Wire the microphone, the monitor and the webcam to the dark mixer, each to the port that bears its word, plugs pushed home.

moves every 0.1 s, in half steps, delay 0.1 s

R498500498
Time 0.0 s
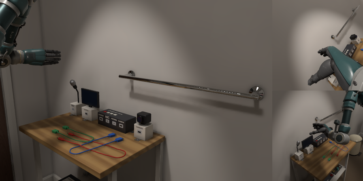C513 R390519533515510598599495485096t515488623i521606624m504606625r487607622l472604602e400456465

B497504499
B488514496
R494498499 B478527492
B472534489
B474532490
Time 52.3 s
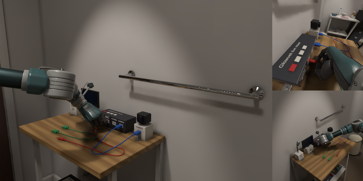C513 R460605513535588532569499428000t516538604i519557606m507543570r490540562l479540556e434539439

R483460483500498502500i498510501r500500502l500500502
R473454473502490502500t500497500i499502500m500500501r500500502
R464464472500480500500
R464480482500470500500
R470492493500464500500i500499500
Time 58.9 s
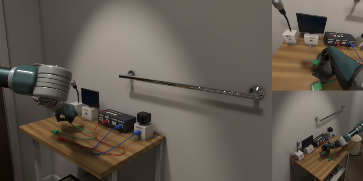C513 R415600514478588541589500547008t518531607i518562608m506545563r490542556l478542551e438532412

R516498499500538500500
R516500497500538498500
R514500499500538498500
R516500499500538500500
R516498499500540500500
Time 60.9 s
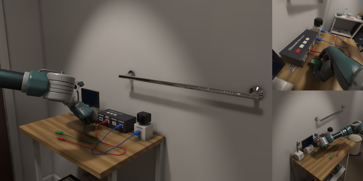C513 R448604517531588535576500435008t518531607i518562608m506545562r490543556l478542551e433541440

hold
hold
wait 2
R508498509498504500500
R515500516496508499500
R514500520496508499500
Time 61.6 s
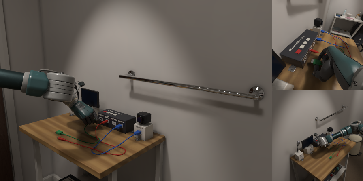C513 R449604518531589534575499433008t518531607i518562608m506545562r490543556l478542551e432541441

R511500514498506498500
R510496512
R508498511
R506498511
R506498509498498500500
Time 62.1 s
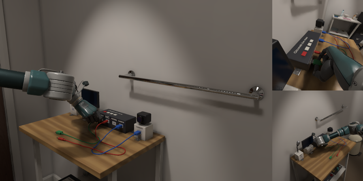C513 R452604522533589532572498431008t518531607i518562608m506545562r490543556l478542551e430542446

Rt500509495i503488493
Rt501511494i503486492
Rt502513493i503485491
Rt502515492i502483489
Rt503517491i502481488
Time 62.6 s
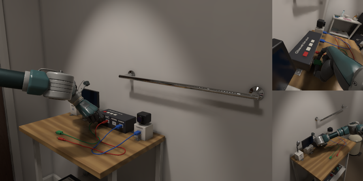C513 R453604522533589531573497431007t516532606i522561608m506545562r490543556l478542551e430541447

Rt503519490i499480487
Ri502480487
Ri504479486
Rt504519489
Rt505523486i504477483
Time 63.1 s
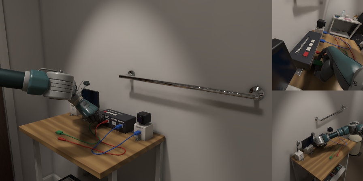C513 R453604522533589531573497432007t516532607i519562608m506545562r490543556l478542551e430541447

Rt506525484i505475481
R498498502t506527482i505473479
R503498507
R506496511500502498500i506473480
R506496511
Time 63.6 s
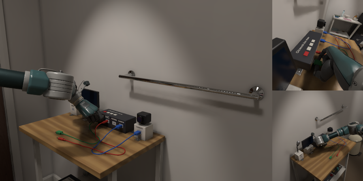C513 R453604523533589531573497431007t516532607i518562608m506545562r490543556l478542551e430541448

hold
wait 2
R502498502t503515492i503484491
R500498500500500500500t500500499i500499500
Rt500499500i500501500
R502498500t500498500i500502500
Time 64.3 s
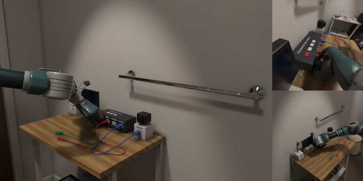C513 R454604524533589531572497431007t516532607i518562608m506545562r490543556l478542551e429542449

Rt500497501i500502500
R497498496t500496501i500502500
R488500488502496502500t500496500i499504500m500499504r500500503l500499503
R480502477504494501500t501498499i499503499m500498507r500499504
R477504474506492501500m500499508r500498507l501498506
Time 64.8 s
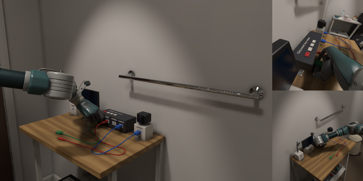C513 R453604523533589531573497432013t516527607i518566609m506545563r490543556l478541551e430541447

R479504475504494501500m500499507l500499504
R485502486502496502500m500500505r500500504l500500503
R493500495r500500502l500500502
Rr500500502
hold
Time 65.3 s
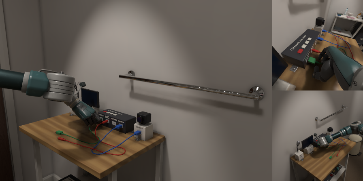C513 R450605519530588536576500435014t517527606i517568608m506543573r490541564l478540558e432542442

Rt501503500i501497500m500500501r500499502l501499502
R496498501t501505500i501495500
hold
Ri500495500
Ri500495500
Rt500501500i500495500
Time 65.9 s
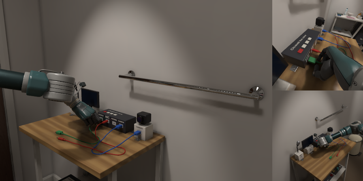C513 R449605519530588535576500435007t518531606i518563608m506543574r490540566l479539560e432542442

Rt500502500i501495500
Rt500503500
Rt500504500
hold
R498496500t500503500
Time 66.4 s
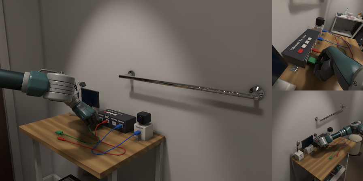C513 R449605519530588535576500435001t518534606i519557608m506543574r490540566l479539560e432542442

R501496506500502500500t500500499i500498499
R506494511500504500500t500506496i501491495m500500498r500501498l500501498
R509494515500508500500t502513492i503485491m500500497r500500497l501500497
R512494522502510498500t502513492m500500497l501500497
R515494526502510498500t502512493m500500497r500500497l501500497
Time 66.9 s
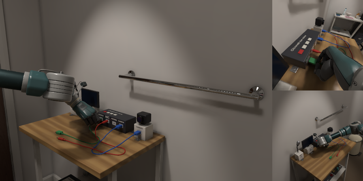C513 R450605519531589534574500433000t517538605i519555607m506543573r490540565l479539558e431542443

R515496524502510500500t502511494i502487493m500500497r500500497
R515496524502506500500t502510495i502488494m500500497r500500497l500500498
Rm500500497r500500497l500500498
Rt502509496i502489495m500500497l500500498
Rt502508496i501490495m500500497r500501497l500501498
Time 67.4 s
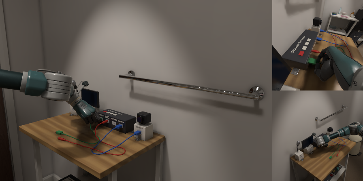C513 R451605520533589531569500427000t517538605i520555607m506543568r490540560l479539554e430542447

R514496522r500500498
R508498511502500500500t502503499i501495498m500500501r500500501l500500501
R500498502500500500500t501494501i499505501m500500502l501498503
R500498500t500489501i498512501m500500508r500500505l500500504
R498496500t500488502i498513501m500500508l500500504
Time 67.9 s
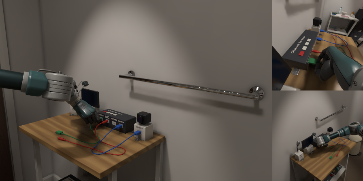C513 R451605520534589532569500428000t517538604i519555606m506543566r491540559l479539554e430542446

R493478493t501488503i498512501r500499503e507480495
R483458483502498500500i499504500r500500502e514464487
R474452470502490500500t501498500r500500502l500500502e519466470
R467462465500480500500t500501500i500498500e520474456
R470480471500472500500r499500502
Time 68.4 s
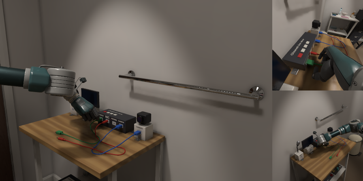C513 R448598518533588534571501430017t517524607i517569607m506543574r491540564l479539558e433537443

R476492480500466500500
R481500485500462500500t500501500
R481500485500460498500
R481498485500460500500
R479498484500462500500
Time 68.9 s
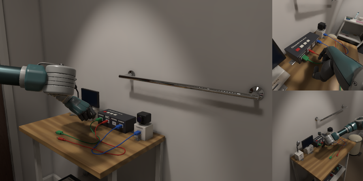C513 R442596512522588542589500454015t517526607i517568607m506543574r490540566l478539559e437533430

R481498485500462500500
R479498486500462500500
R479498486500460500500
R479498484500462500500
R481498485500462500500
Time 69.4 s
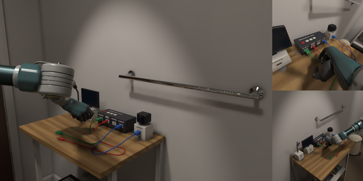C513 R437596509506588546599500487015t517526607i517568607m506543574r490540566l478539559e439531417

R481500485500462500500
R479498486502460500500
R479498486502460500500
R481498485500462500500
R479500486500462500500
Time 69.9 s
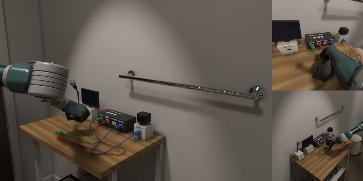C513 R431596505490588546598500522015t517526607i517568607m506543574r490540566l478539559e438529403

R479500486500462500500
R477502486500462500500
R472504483500462500500
R467512478500462500500
R461520475500464500500
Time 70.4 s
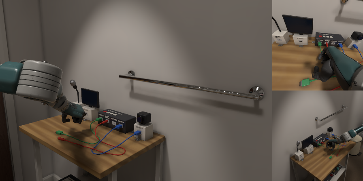C513 R425596501475588540585500553015t517526607i517568607m506543574r490540566l478539559e436527393

R458524473500468500500
R463522476500474500500
R470516481500482500500
R482510489
R493502497500496500500
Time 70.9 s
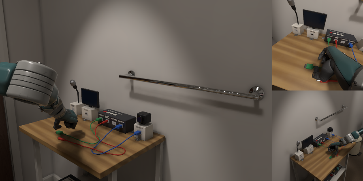C513 R416602495466588532569500573015t517526607i517568607m506543574r490540566l478539559e435527387

R498500500
hold
hold
hold
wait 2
R484512511500496500500
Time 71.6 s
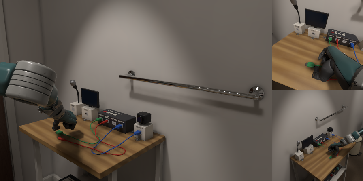C513 R416602494465588532567500574015t517526607i517568607m506543574r490540566l478539559e434527387

R469526522500494500500
R471536522500494500500
R482536512500496500500
R491528504
R494520499
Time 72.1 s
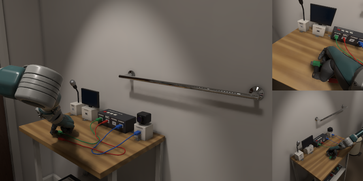C513 R411610498464588530564500577015t517526607i517568607m506543574r490540566l478539559e436531394

hold
R498504498
hold
hold
Rt500502500i500497500
Rt500504500i500495500
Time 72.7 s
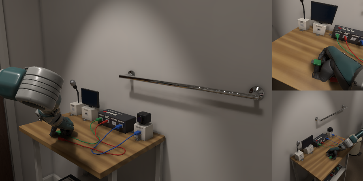C513 R411611498464588530564500577014t517526606i517568607m506543574r490540566l478539559e436532395

hold
Rt500503500i501495500
Rt500502500i501495500
Rt499498500i500499500
Rt500507497i501492496m500500498r500501499l501500499
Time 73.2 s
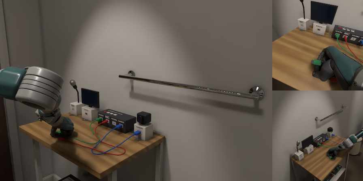C513 R411611498464588530564500577008t518530606i518562608m506543574r490540566l478539559e436532395

Rt502516492i503485491m500500497r500500497l501500497
Rt502522489i504480488m500500497
Rt501519490i503482489m500500497r500500497
Rt501515493i501485492m500500497r500500497l501501497
Rt501514493i502486492m500500497
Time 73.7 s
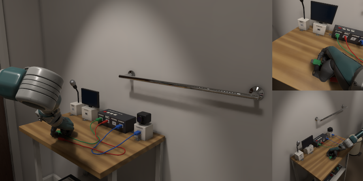C513 R411611498464588530564500577007t518531606i519561608m506543571r490540563l479539557e436532395

Rt500509496i500490495m500500497r500500497
Rm500500497r500501497l500500498
Ri497490495m500500497l500500498
R498494500m500500497r500501497l500500498
R498478500500506500500t500511494i501488493l500501498
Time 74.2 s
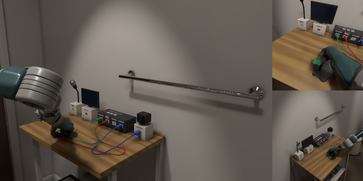C513 R411611498464588530564500577007t518531607i519562608m506543566r490540559l479540553e436532395

R498460500500512500500t500510495i502489494m500501498r500501498
R498448500500522500500t500509495r500501499
R499450504500530500500r500502499l500501499
R500464510500536500500m500501499e506494519
R501482516500538500500
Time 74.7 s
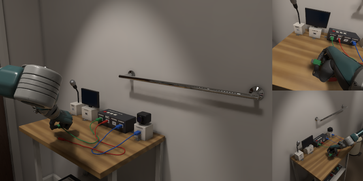C513 R411602498468588535575501567007t518531607i518562608m506544563r490542556l478541551e436531393

R502492520500538498500t500510495r499501500
R502498520500538498500t500509495
R502498520500538500500
R502498520500540500500
R502498522500540500500
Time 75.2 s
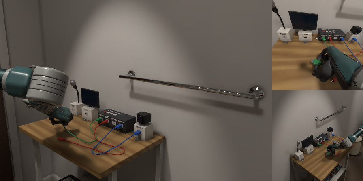C513 R413600503482588543593501538008t518531607i518562608m506545563r490543556l478542551e438533405

R502500522500538500500
R502500522500538498500
R502500522500538498500
R502500524500538500500t500510495i502488494
R503500526500538500500t500509495i502489494
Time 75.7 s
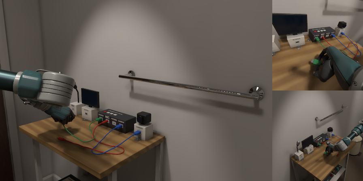C513 R414600509498588547600500504008t518531607i518562608m506545563r490543556l478542551e437539422

R504498530500538500500e485510570
R507498537500538500500e484496576
R511498547500538498500e480490581
R512500555498538498500e475484586
R515502560500538500500e468480589
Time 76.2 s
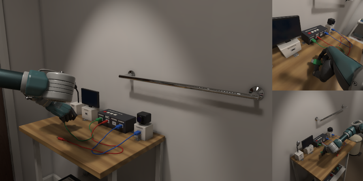C513 R417600518514588545596500470008t518531607i518562608m506545563r490543556l478542551e433541440

R518502564500538500500e463474588
R517510560500536500500t499509495e458478583
R516514554500532500500t500511494i503487493e458488571
R514516540500526500500t499510495i502488494
R509512529500518500500t500509495i502489494
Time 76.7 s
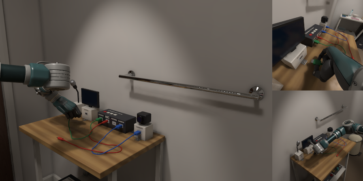C513 R423602533527589538581500441008t518531607i518562608m506545563r490543556l478542551e423536462

R503506514
hold
hold
hold
hold
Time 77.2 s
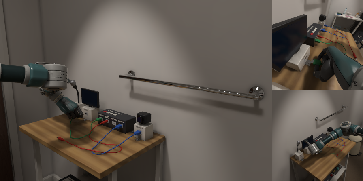C513 R424604537530589536576500435007t517531607i518562608m506545563r490543556l478542551e420537466

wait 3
R505500505500508498500
R510500510499514496500
R511498514497516496500
R508498511498512498500
R508498511500508498500
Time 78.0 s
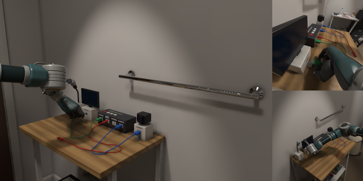C513 R426604539534588532571499429007t517531607i518562608m506545563r490543556l478542551e417538469

R508498511
R508498511
R506498509
R505498507500498500500
R503498507500496500500
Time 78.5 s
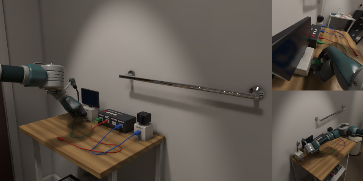C513 R429604542536588531568498427007t517531606i518562608m506545563r490543556l478542551e415538471

R503498506500496498500i502488493
Rt502512494i503486491
Rt503514493i503484490
Rt503516492i503482489
R500498502t503518491i501481488
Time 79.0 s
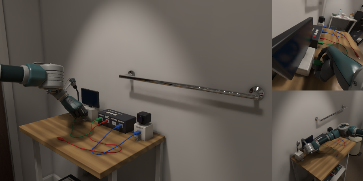C513 R430604542536588531570497428007t516532606i521562608m506545563r490543556l478542551e415538471

Rt504520489i503479486
hold
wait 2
Rt505523486i505476483
R500498502t506526483i506474480
R503498507t506527482i506473479
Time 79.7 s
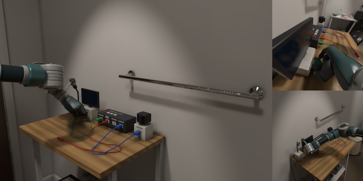C513 R430604543536588531570497429007t515531607i518562608m506545563r490543556l478542551e415538472

R506498511
R508498511
hold
R503496504
hold
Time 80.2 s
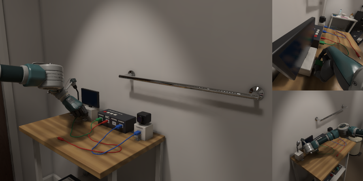C513 R430604544535588531570497429007t515532606i518562608m506545563r490543556l478542551e414538472

hold
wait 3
R505496507
R508496509
R508494509
hold
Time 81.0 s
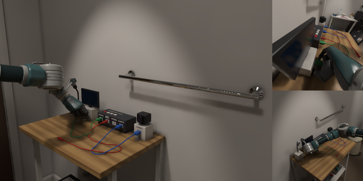C513 R431604544535588531570497429007t515532606i518563609m506545563r490543556l478542551e414538473

hold
hold
hold
Rt508526483
hold
hold
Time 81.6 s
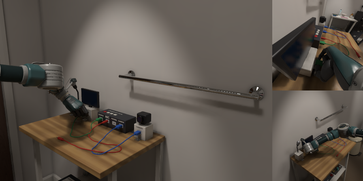C513 R431604544535588531570497429007t515533606i518563609m506545563r490543556l478542551e414538473

R503496504t504514493i503483491
R502498502t499500500i500499500
R502498502t499499500i499501500
Rt500498500i498502500
Rt501497500i500502499
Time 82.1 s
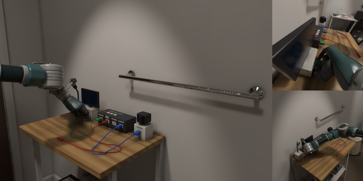C513 R431604544536588532570497429008t513532606i518564609m506545563r490543556l478542551e414538473

R495498497t501496501i500503500
R487500484500496502500t500496500i500504500
R477502474500490502500t501497500m500499503r500499502l500499501
R474502468502488502500i500501499m500499506r500500504l501498505
R477502474502490502500t502500500r500499505l500499504
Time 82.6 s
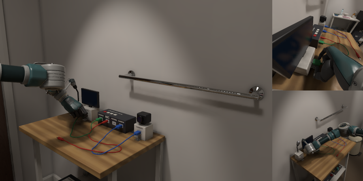C513 R428605541533588533573498432015t515527606i517568609m506544564r490542557l478541551e416538470

R485502484500494502500t502500500m500500506r500499503l501498504
Rm500500506r500497504l501499504
Rl501499504
Rr500499504
R498498498t501503500i500497500m500500501r500500503l500500502
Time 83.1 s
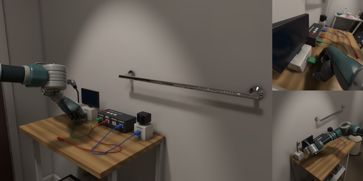C513 R426605539531588535575499434015t517526606i518568608m506544573r490540563l479539558e419537467

Rt501505500i500495500
Ri500495500
Ri500495500
Ri501495500
Rt500501500i501495500
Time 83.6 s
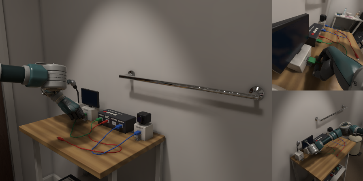C513 R426605538531588535575499434007t518531606i518562608m506544574r490540566l478539560e419537467

Rt500502500i501495500
Rt500503500
Rt500504500i500498500
Rt500504500i499500500
hold
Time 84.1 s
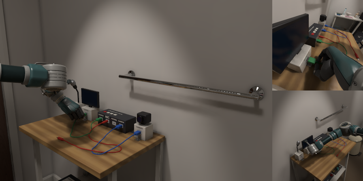C513 R426605538531588535575499434000t518535606i519557608m506544574r490540566l478539560e419537467

Rt500500499i500497499
Rt501505496i502491495m500500498r500501498l501501498
Rt501511493i503486492m500500497r500500497l501500497
Rt502512493i503487492m500500497l501500497
Rt501508496i502491495m500500497r500500497l501500497
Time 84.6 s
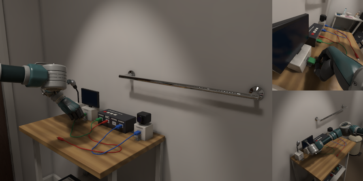C513 R426605538531588535575499434000t518538605i519554607m507544571r490540564l479539557e419537467

Rt500506497i501493496m500500497r500500497
Rt500502499i501496498m500500497l500500498
Rt500501500i501498499m500500497r500500497l500500498
Ri500498499m500500497r500501498l500501498
Rm500500499l500501499
Rm500500501r500502500l500501500
R500498500t500501500r500501501l500500501
